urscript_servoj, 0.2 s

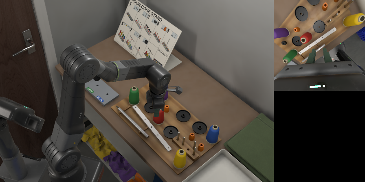R joints 35 25 91 0 63 33, 380 -305 179, 0 1 -100, -93 -36 -1, 26. Torso joints 418. Base. Camera -595 -490 1469, 63 18 -76, 28 -96 1
servoj([0.6167, 0.4363, 1.5966, 0.0073, 1.1076, 0.5846])
rq_move(196)
set_torso([0.418])
set_base([0.000, 0.000, 0.0000])

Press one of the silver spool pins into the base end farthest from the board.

servoj([0.7092, 0.5188, 1.5196, -0.0060, 1.1008, 0.6463])
